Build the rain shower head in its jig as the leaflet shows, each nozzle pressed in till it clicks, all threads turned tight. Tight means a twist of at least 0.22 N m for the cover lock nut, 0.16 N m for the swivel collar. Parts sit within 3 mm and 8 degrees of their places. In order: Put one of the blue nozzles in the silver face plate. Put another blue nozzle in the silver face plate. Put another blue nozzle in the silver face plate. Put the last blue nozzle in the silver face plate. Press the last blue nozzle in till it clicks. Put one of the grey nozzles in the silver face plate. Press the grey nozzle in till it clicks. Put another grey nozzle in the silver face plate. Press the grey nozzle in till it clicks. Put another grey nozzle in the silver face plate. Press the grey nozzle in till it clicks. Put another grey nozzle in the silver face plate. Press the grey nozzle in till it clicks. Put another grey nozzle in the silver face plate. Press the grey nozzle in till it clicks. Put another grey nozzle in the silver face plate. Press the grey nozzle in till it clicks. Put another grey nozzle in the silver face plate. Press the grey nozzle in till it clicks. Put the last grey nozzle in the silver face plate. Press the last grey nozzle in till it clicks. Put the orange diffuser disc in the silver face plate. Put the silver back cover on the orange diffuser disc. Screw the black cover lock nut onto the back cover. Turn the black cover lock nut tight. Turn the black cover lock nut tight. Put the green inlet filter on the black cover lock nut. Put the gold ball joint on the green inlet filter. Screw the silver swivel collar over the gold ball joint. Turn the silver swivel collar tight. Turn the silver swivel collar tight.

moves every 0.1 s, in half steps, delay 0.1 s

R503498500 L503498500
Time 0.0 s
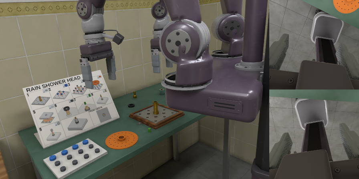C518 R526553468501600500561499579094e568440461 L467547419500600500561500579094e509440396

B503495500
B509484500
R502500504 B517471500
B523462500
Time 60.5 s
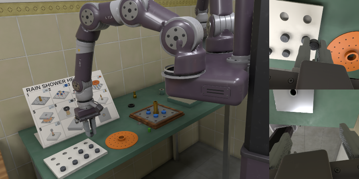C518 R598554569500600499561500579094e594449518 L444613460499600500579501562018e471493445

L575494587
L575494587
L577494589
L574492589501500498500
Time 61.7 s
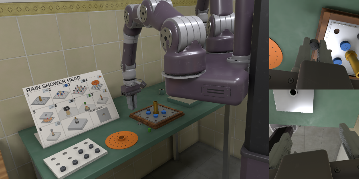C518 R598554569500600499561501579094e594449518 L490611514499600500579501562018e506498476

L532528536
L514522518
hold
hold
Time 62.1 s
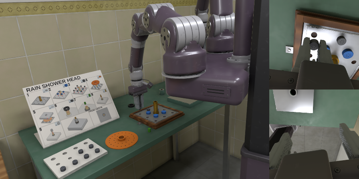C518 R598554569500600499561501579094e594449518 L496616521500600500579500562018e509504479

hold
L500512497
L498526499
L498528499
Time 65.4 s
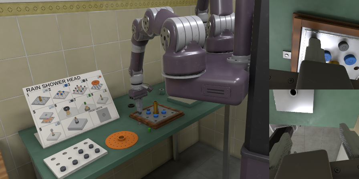C518 R598554569500600499561501579094e594449518 L496621521500600500579500562000e509510479

L500524497
hold
L500512497
L500506497
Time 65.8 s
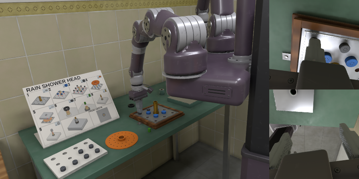C518 R599554569500600499561501579094e594449518 L496622521500600500579500562000e509511479

L500504497
hold
hold
L501494498
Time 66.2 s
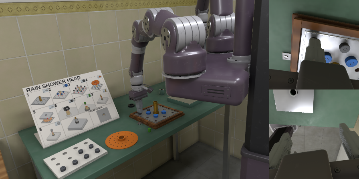C518 R598554569500600499561501579094e594449518 L496622521500600500579500562000e509511479

L497482495500500500536
L480472474
L463470449
L444476424
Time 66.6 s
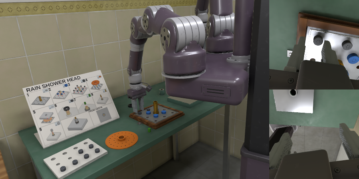C518 R598554570500600499561501579094e594449518 L492618517500600500579500562036e506504477

L432482411
L429488405500500500500
L427492407
L427494407
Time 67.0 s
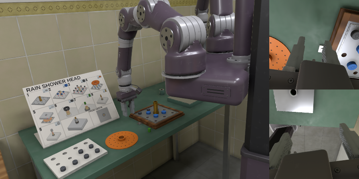C518 R598554569500600499561501579094e594449518 L477615499500600500579499562036e494497469

L427492404
Re500502500 L427492404e437480450
L427492404
L427494404
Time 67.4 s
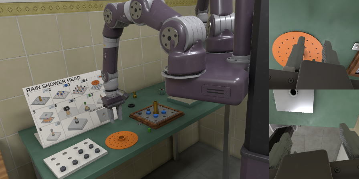C518 R598554569500600499561501579094e594449518 L460614477500600500579499562036e482493458

L426492406
L427492407
L427494407
L426496406
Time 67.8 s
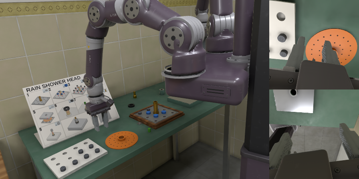C518 R598554569500600499561501579094e594449518 L445612458500600500579500562036e471491445

L426500406
L434512415
L444526430
L462538453
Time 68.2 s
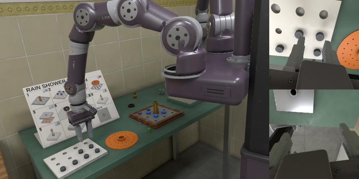C518 R598553569500600499561501579094e594449518 L433615443500600500579500562036e463495432

L478544473
L492530488
L498510496502500501500
hold
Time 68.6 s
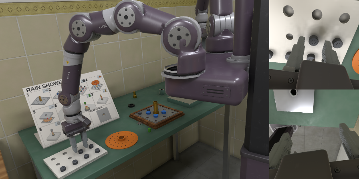C518 R598554569500600499561501579094e594449518 L430621440500600500579500562036e461502429

hold
L501512498
L501522498
L501518498
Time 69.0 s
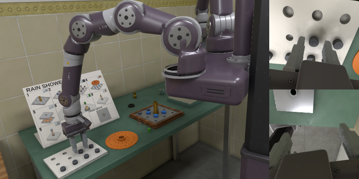C518 R598554569500600499561501579094e594449518 L431623440500600500579500562036e460504429

hold
hold
L504498498500500500464
hold
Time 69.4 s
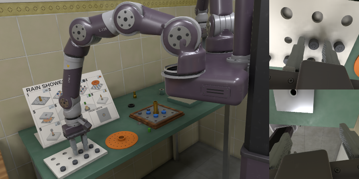C518 R598554569500600499561501579094e594449518 L431624440500600500579500562034e460504429

hold
hold
L498496499
L498486499
L503474500
